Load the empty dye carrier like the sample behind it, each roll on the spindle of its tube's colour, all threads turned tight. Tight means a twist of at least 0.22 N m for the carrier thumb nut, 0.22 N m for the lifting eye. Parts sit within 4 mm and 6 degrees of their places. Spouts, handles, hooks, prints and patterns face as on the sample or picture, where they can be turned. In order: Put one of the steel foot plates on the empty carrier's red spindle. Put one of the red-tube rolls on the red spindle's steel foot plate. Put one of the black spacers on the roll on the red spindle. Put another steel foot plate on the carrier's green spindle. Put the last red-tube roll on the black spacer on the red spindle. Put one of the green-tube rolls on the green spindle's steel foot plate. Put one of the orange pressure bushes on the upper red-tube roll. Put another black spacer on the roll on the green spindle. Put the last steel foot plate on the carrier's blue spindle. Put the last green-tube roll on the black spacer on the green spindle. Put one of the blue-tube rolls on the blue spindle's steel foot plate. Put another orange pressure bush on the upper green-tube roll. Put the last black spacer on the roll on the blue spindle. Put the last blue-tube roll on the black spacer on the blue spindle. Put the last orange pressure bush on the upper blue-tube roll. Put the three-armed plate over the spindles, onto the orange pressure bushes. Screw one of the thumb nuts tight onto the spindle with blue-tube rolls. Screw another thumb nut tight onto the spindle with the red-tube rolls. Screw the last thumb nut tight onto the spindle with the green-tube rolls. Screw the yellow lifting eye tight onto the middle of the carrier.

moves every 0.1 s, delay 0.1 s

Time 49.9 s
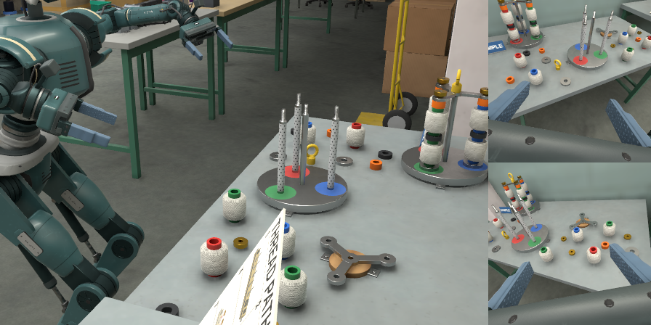C524 R436598506590542510511500401110e311579504 L478600692565547440428514432110e374587755

L487500530493481503500e461491495
L488499526494484502500e465489494
L489498522495486501500e471489493
L489497518496488501500e474490493
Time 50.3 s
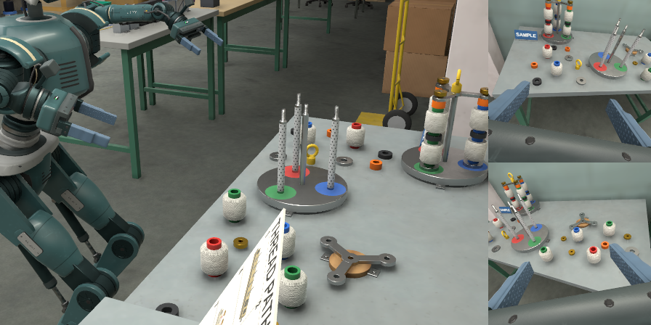C524 R436598506590542510511500401110e311579504 L472600704577544454447505415110e359583752

L491496515496490501500e480489493
L493497511497493500500
L495498508498495500500
L496499505499496500500
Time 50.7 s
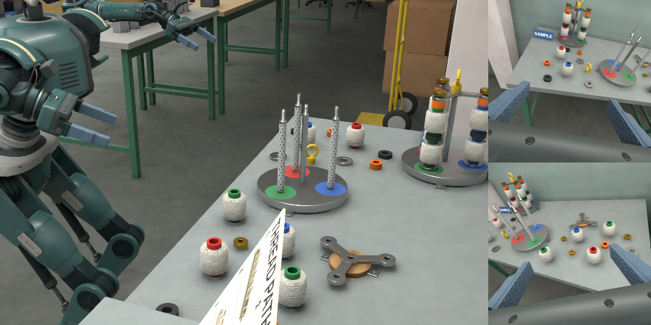C524 R436598506590542510511500401110e311579504 L469598709582542462458500409110e351579750

hold
hold
L500500500
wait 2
B503502498
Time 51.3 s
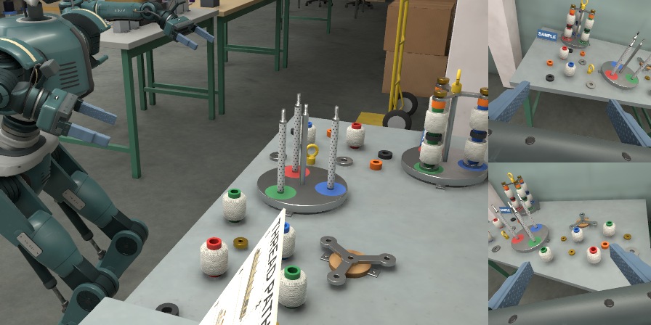C524 R436598506590542510511500401110e311579504 L468598710583542463459500409110e350579749

B511506493
B523512486
B536518479
B545522474
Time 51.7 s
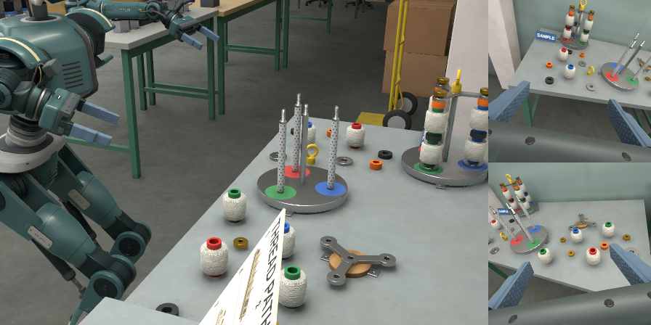C524 R439597506590542507508500400110e316580509 L478598709582542461457500410110e365579753

B552525470
B555527468
B555527467
B551526469
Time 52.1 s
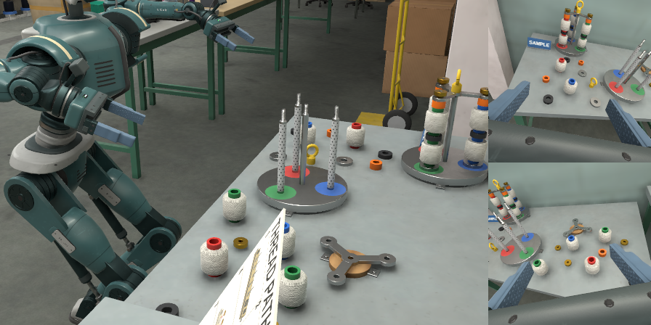C524 R453598506591542499499500400110e331580521 L510598704578542453449500414110e402579758

B545523473
B537518478
B526513484
B513507492
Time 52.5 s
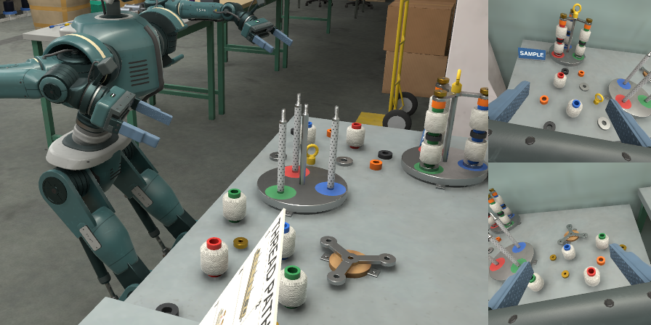C524 R464598505590543492491500400110e342579528 L536599698574542447442500418110e430579760

L498498500
hold
hold
hold
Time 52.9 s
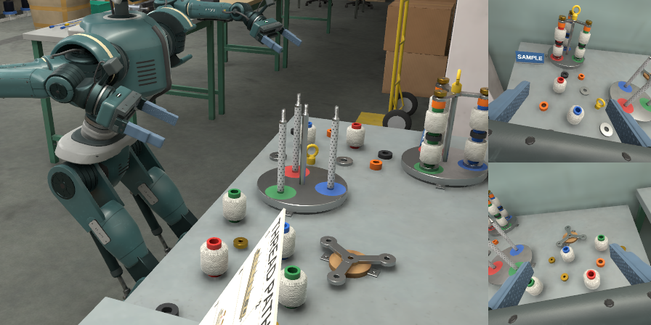C524 R464598504590542491490500400110e342579529 L538598697574542447441500419110e431579761

hold
hold
hold
R500505500e500504500 L500505500e500505500
R500512500e500512500 L500512500e500512500
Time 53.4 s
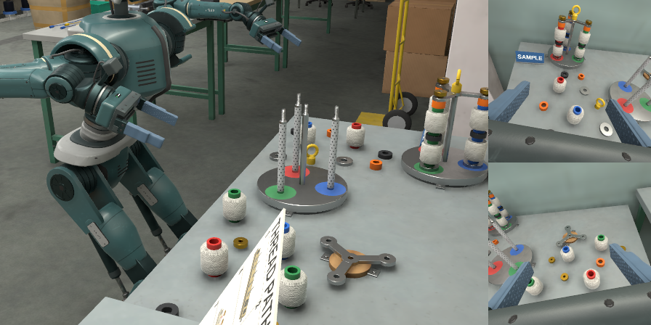C524 R465598504590542491490500400110e342580529 L538598697574542447442500419110e431579761

R500519500e500518500 L500519500e500518500
R500524500e500519500 L500524500e500519500
R500521500e500517500 L500521500e500517500
R500516500e500516500 L500516500e500515500
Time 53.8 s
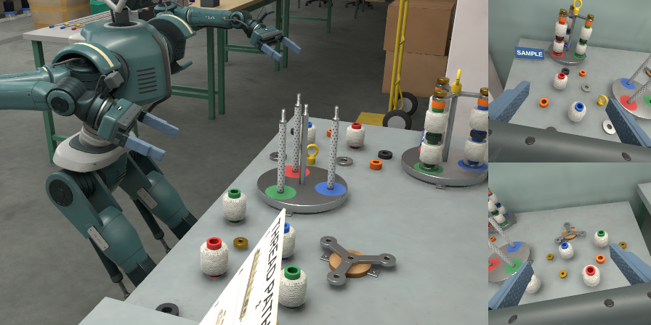C524 R465607504590542491490500400110e342588529 L538608697574542447442500419110e431587761

R500516500e500515500 L500516500e500515500
R500516500e500515500 L500516500e500516500
R500515500e500516500 L500515500e500516500
R500514500e500516500 L500515500e500516500
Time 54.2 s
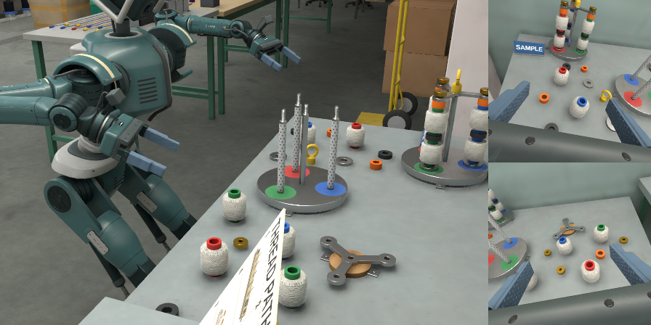C524 R465614504590542491490500400110e342595529 L538614697574542447442500419110e431594761

R500515500e500517500 L500516500e500516500
R500513500e500517500 L500512500e500517500
Re500512500 Le500512500
hold
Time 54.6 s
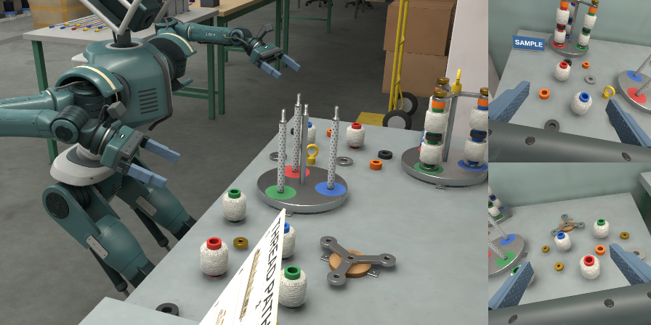C524 R465620504590542491490500400110e342601529 L538620697574542447441500419110e431601761

hold
hold
hold
R504506499500499502467 L499504495500502501463
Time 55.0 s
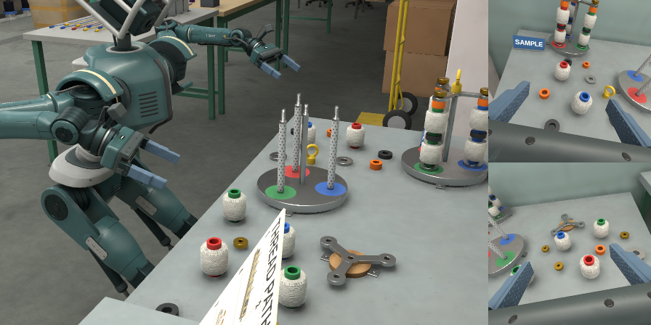C524 R465619504590542491490500400110e342601529 L538620697574542447442500419110e431601761

R510512496500498504500 L498508488501505502500
R518521492500497506500 L497515478502509502500
R525530489500495509500 L495521469503513503500
R530536486501494511500 L493525462504516504500
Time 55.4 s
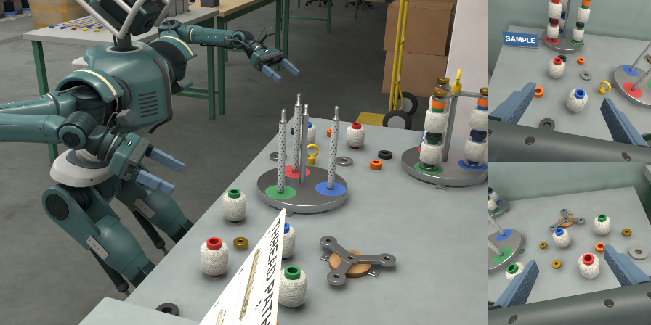C524 R470626502587549495494499400084e351600520 L537625690567545441434500425085e437602761

R532538485501494512500 L492527459504517504500
R530537486500494511500 L492528458505517504500
R528533487499495510500 L492529458505518504500
R520524490499497508500 L492528459505518503500
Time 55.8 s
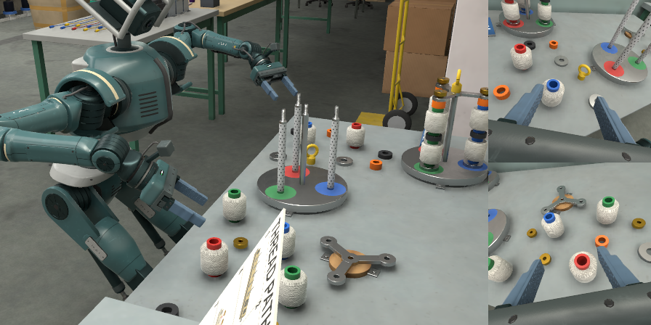C524 R484643496578563503504500400077e369605507 L533637672547553429417500445073e454604761

R511514494500498505500 L492527460506517503500
R505506497 L491527459506518503500
L492527460506517502500
L492526464505516502500
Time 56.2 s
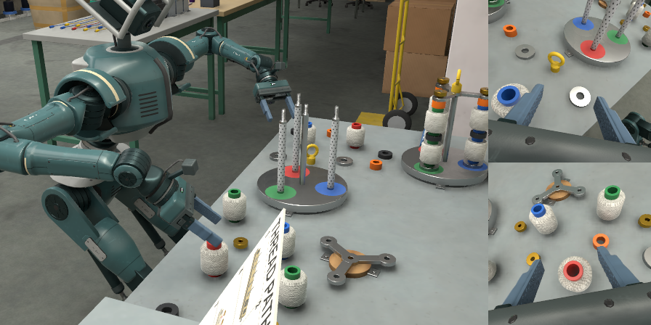C524 R488648494573568505507500400077e374607505 L530649654524561425405500469073e475609755

L493523468505514501500
L495517477504511500500
L497510486502507500500
L498504494
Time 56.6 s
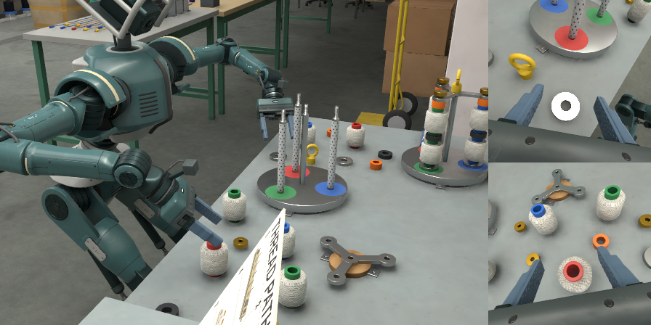C524 R488648494573568505506500400077e374607505 L527658642509566426401500488073e487615748

hold
hold
hold
L501506500
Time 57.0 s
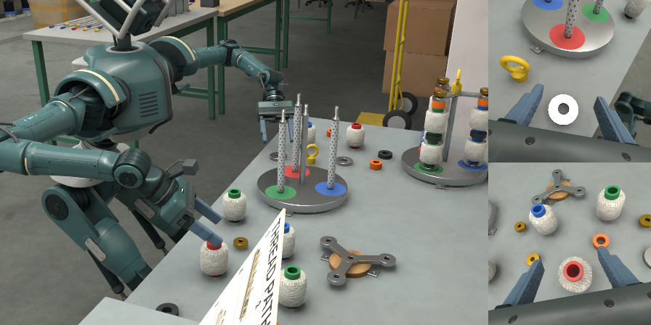C524 R488648494574568505506500400077e374607505 L527658641508566426401500489073e487615748

L501513500
L501521500e503501498
L501525500
L500521500
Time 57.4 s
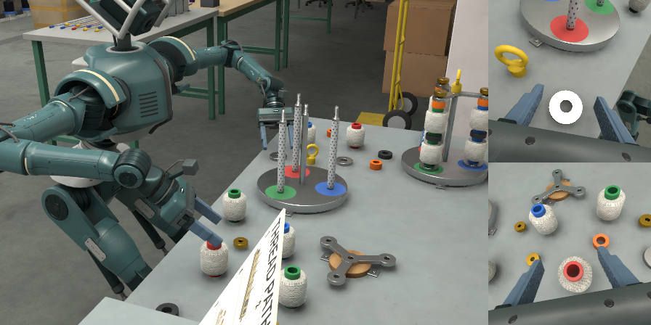C524 R488648494574568505506500400077e374607505 L527666641508566425401500489073e488616747

L499515501501499501460
L500507500501499500460
L501503500500500500460
L500501500500500500460
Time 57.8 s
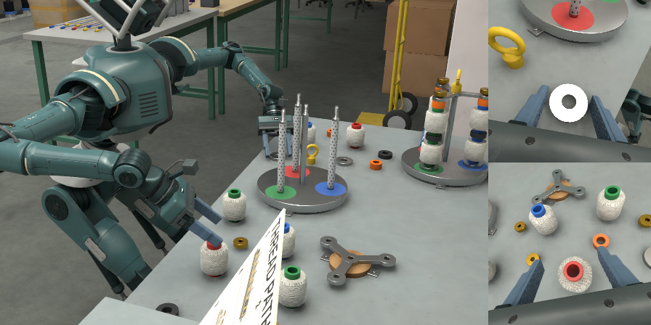C524 R488648494574568505506500400077e374607505 L527670641508567426401500489053e489617747

L500500500500500500490
L500500500500500500490
L500499500500500500490
L500492500
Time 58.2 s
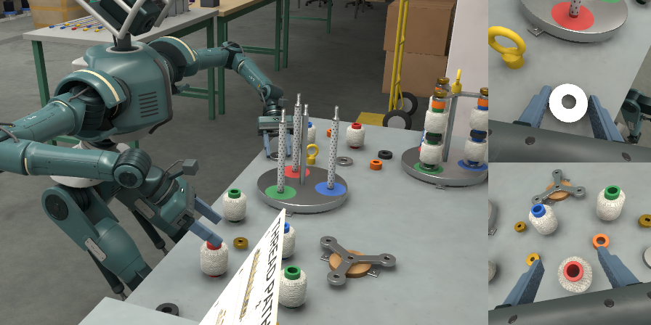C524 R488648494574568505506500400077e374607505 L527670641508567426401500488053e489617747

L500481500
L500465500
L500452500
L500446499
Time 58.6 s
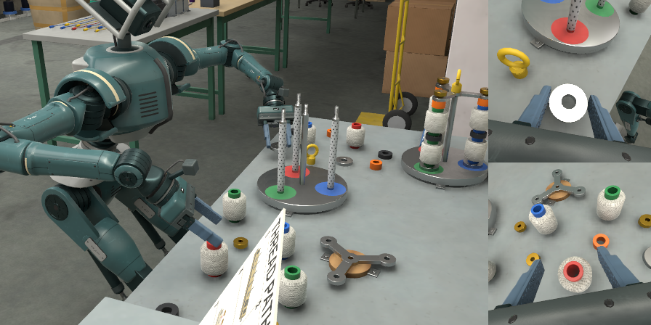C524 R488648494574568505506500400077e374607505 L527656641508567426401500488053e487614748

L500445498
L501445495
L502446490500499500500
Re499500500 L504447485500497500500e519488485
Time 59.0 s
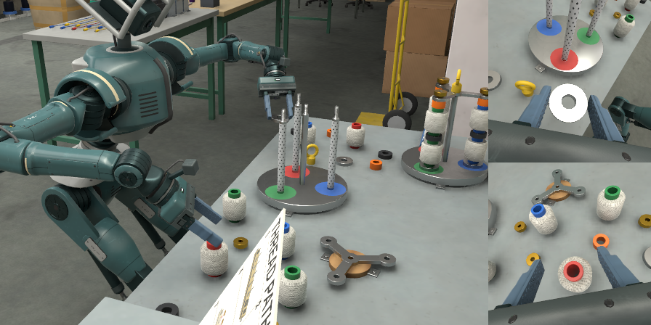C524 R488648494574568505506500400077e374607505 L528633639509567426401500488053e490610746

L505449481499496500500
R500500500 L507452475499496500500
L509456468500495500500
L510463461500493500500
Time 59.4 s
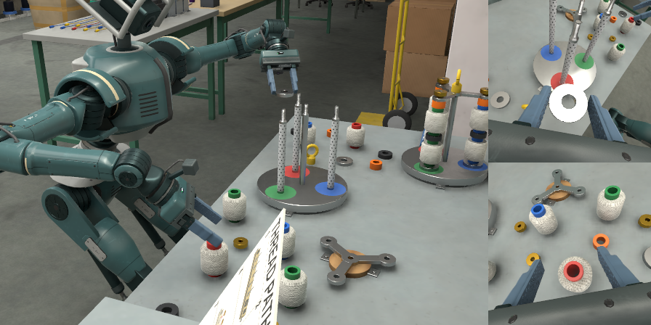C524 R488648494574568505506500400077e374607505 L530614631513567427402499482053e499606739

L511470457500492500500
L512481454499492499500
L512491454499493499500e518482460
L509498464500495500500e512488470
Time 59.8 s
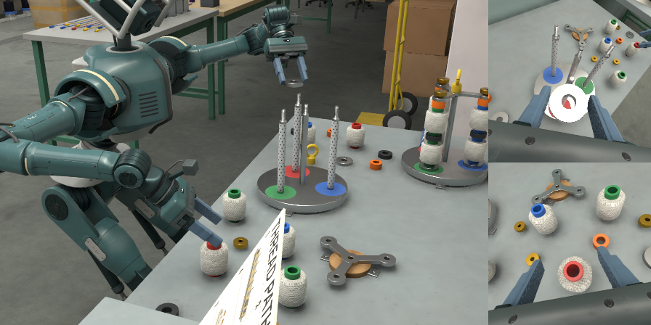C524 R488648494573568505506500400077e374607505 L536603609522567429404500470053e513596716

L506501477500497500500
L503502490
hold
hold
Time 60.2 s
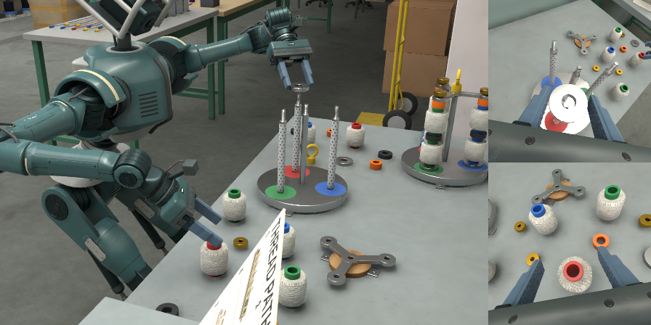C524 R488648494574568505506500400077e374607505 L537603603524567430405500468053e515594710

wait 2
R500508500 L501506500
R500517500499499500500 L501513500499500499500
R500528500 L500521500
R500534500 L500526501
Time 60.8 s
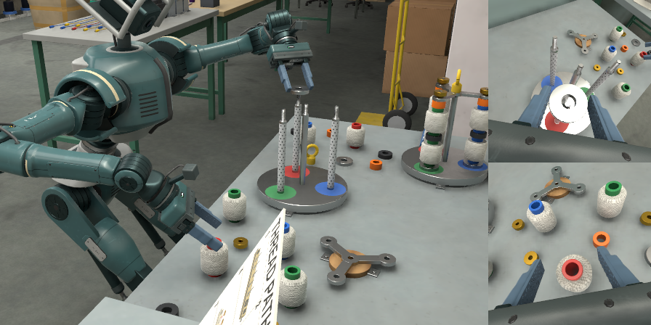C524 R488653494574568505507500400077e374608505 L537607602524566429405500468053e515597712

R500530500 L500533500
R500519500500500500460 L500538500
R499510500500500500460 L500544500
R500503500500500500460 L500548501
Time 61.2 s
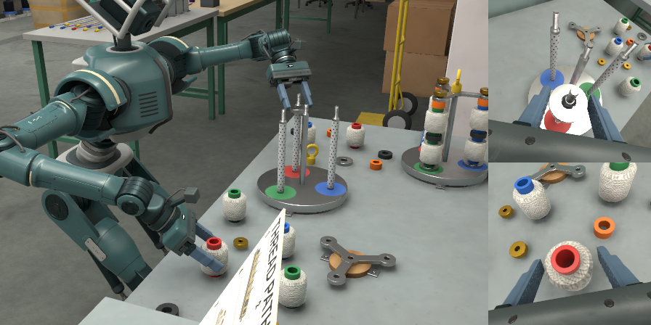C524 R488664494574568505507500400069e376608504 L537622603524566429405500468053e515605714

R500501500500500500460 L500550500e499518505
R500500500500500500460 L500550500
R500500500500500500490 L500550500
R500499500500500500490 L500548501
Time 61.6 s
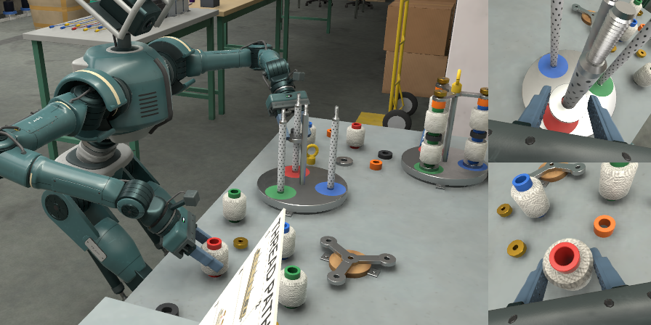C524 R488665494574567505507500400057e376609504 L537645603524566429405500468053e514614716

R500492500500500500490 L500540501
R500481502 L500531501
R503468508 L499521500
R508459516 L500514500500500500520
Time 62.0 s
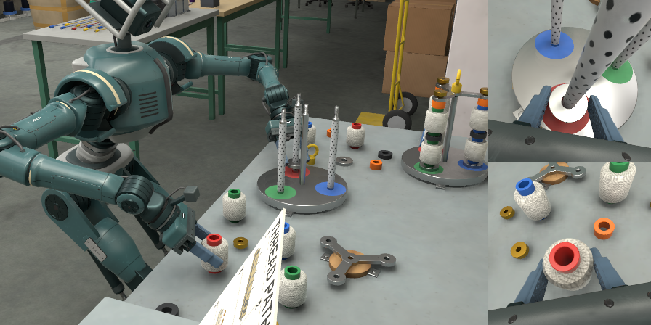C524 R488659494573568505507500400057e375608505 L537661603524566429405500468053e513621716

R513459527 L500507500
R517463536 L500503500
R518466540
R518467539 L499500501
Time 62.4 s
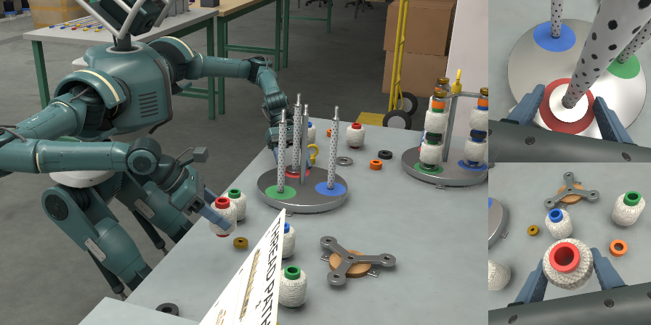C524 R495642507573568505507499400057e380609503 L537664603524566429405500468073e513622716

R519466539 L498496506
R519466539 L496490513
R518466540e539497495 L492481523e491484521
R518466540 L489474532500500500490e485480530
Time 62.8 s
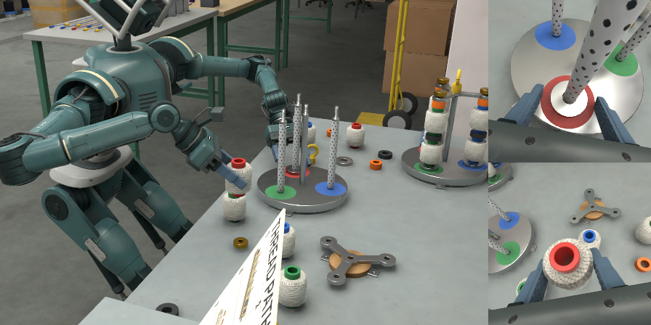C524 R503627524574568505507500400057e395610500 L536661607524566429405500468073e511619722

R518466540 L488472538e478484537
R518467540 L489472541
R518467539 L493477544501499500500
R518467540 L499483547501498500500
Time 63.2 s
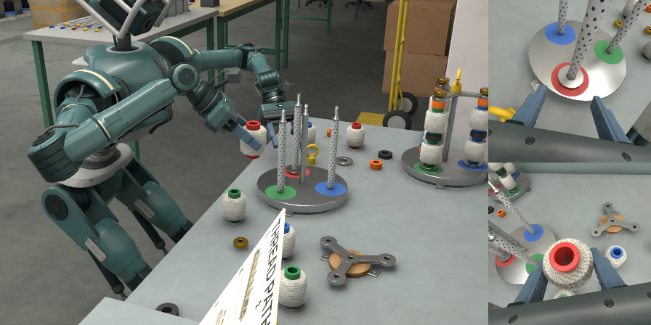C524 R511612542574568505507500400057e416606501 L531649623524566429405500468063e499612738

R519467540 L506491549500498501500
R519468541 L511497550500497501500
R520473543e543476522 L513501550500496500500
R521479546e541476526 L513501551500496500500
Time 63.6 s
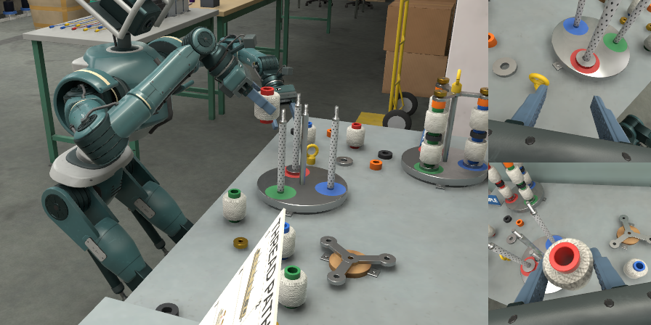C524 R519598560573568505507500400057e437597509 L534645645527567431407500463063e483610751

R522487547 L513501550500497500500
R523495549 L513501550500497500500
R523501549501500499500 L513502550500496500500
R522505549 L513502550500496500500
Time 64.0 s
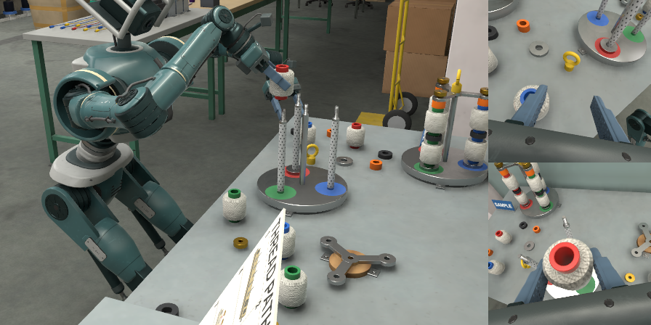C524 R529594581573568505507500400057e454590523 L540646667531566432409500458063e468608758

R522506548 L513502550501496500500
R521506546 L513505549501497500500e482501506
R516505535 L511516540500497500500e488503503
R510503523 L508526529
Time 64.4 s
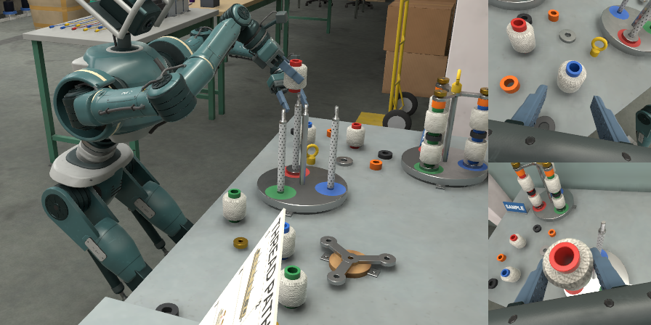C524 R538597601574567505507500400057e466588538 L546648688535566434412500453063e460608760

R504501510 L504526516501499500500
L501519506
R500500500500500500500 L500510500
R500500500
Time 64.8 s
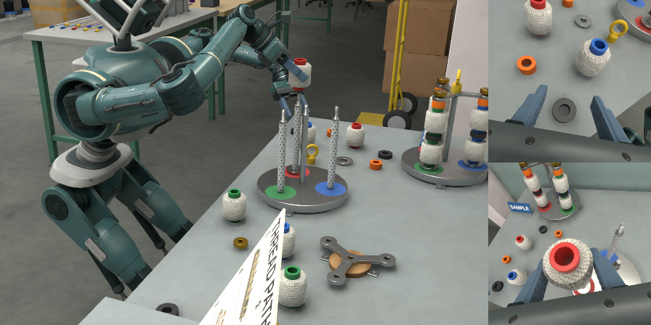C524 R540597605574567505507500400057e467587540 L547658694536567435412500452063e460608760

L500501500
L500500500
hold
hold
R500505500 L500505500
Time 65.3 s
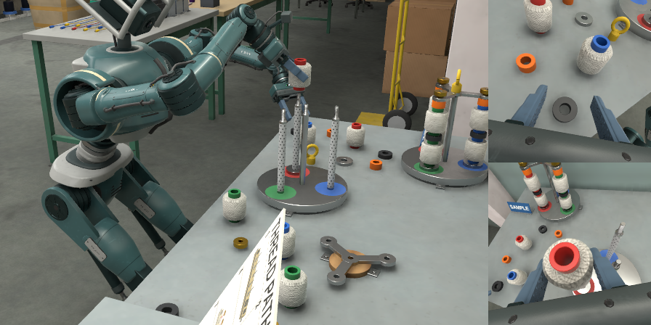C524 R540597605574567505507500400057e467587540 L547658694536567435412500452063e460608760

R501512500 L499512500
R501520500 L499521500500499500500
R500526500 L500525499
R500532500 L500521500
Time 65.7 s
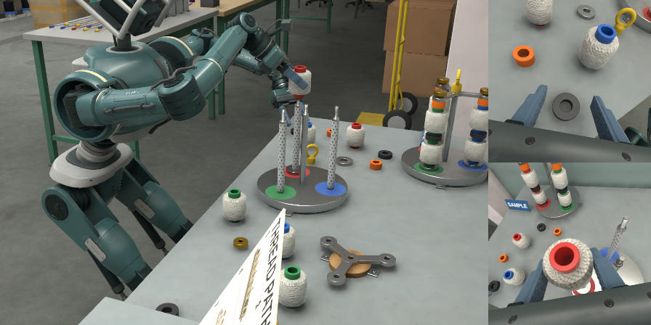C524 R540605605574567505507500400057e467592538 L547666694536567435413500451063e462608760

R500537500 L500515500500500500460
R500543500 L500508500500500500460
R500547500 L500503500500500500460
R500548500e499522494 L500500500500500500460
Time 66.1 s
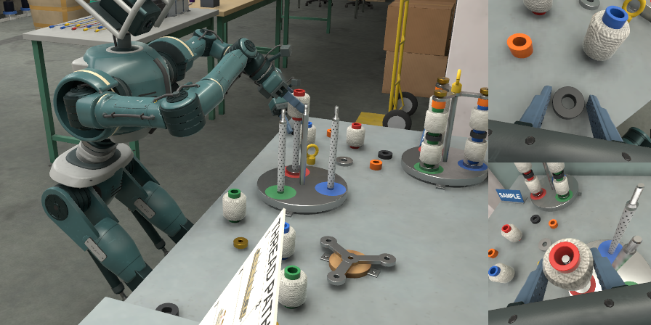C524 R540623605574567505507500400057e468601536 L547670694536567435413500451044e463608759

R500549500 L500500500500500500460
R500549500 L500500500500500500490
R500548500 L500499500500500500490
R500539500 L500492500500500500490
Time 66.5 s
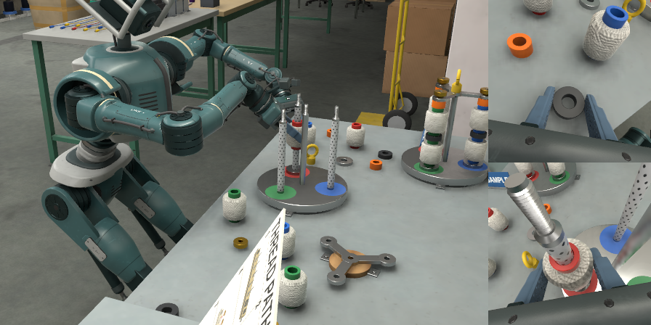C524 R540645605574567505507500400057e467612534 L547670694536567435413500451043e463608759

R500529500 L500483499
R500520500 L499471493
R500513500500500500520 L498462485500501500500
R500507500 L497462473500502500500
